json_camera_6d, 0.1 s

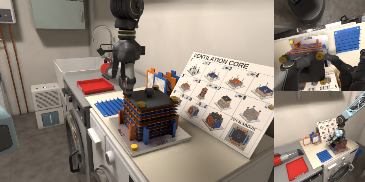R -38 -13 668, -2 93 36, -26 -35 90, 33, tips 0 -29 175, 30 124 157, 0 27 178, -30 122 159. Base. Camera 402, 3 -93 -36
{"arm": {"position": [-0.038, -0.013, 0.668], "rotation": [-0.966, 0.071, -0.247, -0.256, -0.352, 0.900], "gripper": 0.033, "thumb": [0.000, -0.029, 0.175], "index": [0.030, 0.124, 0.157], "middle": [0.000, 0.027, 0.178], "ring": [-0.030, 0.122, 0.159]}, "base": [0.000, 0.000, 0.000]}

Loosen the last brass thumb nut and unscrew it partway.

{"arm": {"position": [-0.039, -0.011, 0.670], "rotation": [-0.966, 0.061, -0.251, -0.256, -0.358, 0.898], "gripper": 0.025, "thumb": [0.000, -0.026, 0.175], "index": [0.030, 0.124, 0.157], "middle": [0.000, 0.023, 0.178], "ring": [-0.030, 0.124, 0.157]}, "base": [0.000, 0.000, 0.000]}
